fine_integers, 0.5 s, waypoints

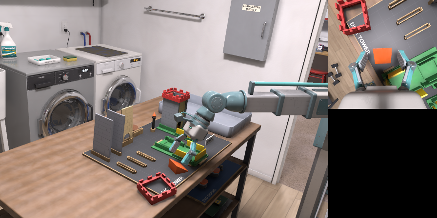R 619 -518 67, 45 -23 -86, -45 -89 0, 76. Base. Camera 1447 -46 609, -77 -52 -36, -59 80 10
61945,-51836,6693,28403,-6698,7760,7649,0,0,0

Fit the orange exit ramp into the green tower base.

63119,-52395,4488,28407,-6694,7758,7651,-43,-3,-2
